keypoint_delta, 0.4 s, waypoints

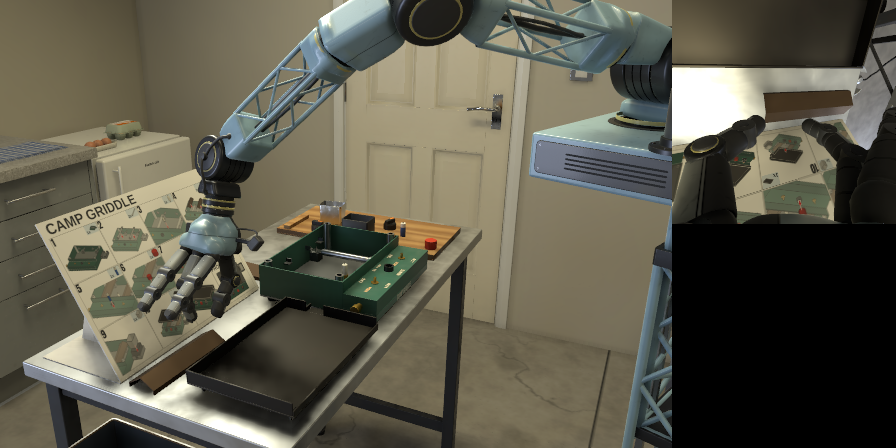R -246 534 1064, -15 95 -27, -46 -31 -83, 49, tips 0 -38 176, 30 125 157, 0 35 178, -30 124 157. Base. Camera 611, 0 33 94, 100 1 0

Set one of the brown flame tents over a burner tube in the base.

R501522500503500505500498497t500500500i500500500m500500500r500500500 B500500500
